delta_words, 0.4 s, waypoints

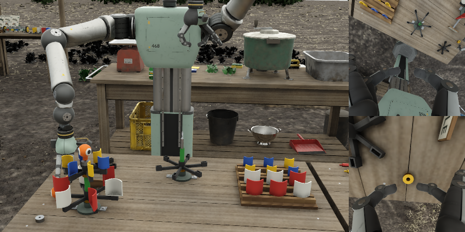R -408 674 1351, 0 100 2, 8 2 -100, 38, tips 0 -29 129, 23 101 131, 0 26 131, -23 101 131. L 82 212 1525, 0 100 0, -95 0 -30, 26, tips 0 23 129, 23 -102 129, 0 -21 131, -23 -100 131. Base. Camera 1550, 0 31 95, 100 -1 0

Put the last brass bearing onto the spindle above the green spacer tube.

R left 1 down 31 near 4 tipnear 1 open 1t500500500i500503498m500499500r500503497 L away 1 tipaway 0 close 1t500500500i500500500m500500500r500497497 B500500500
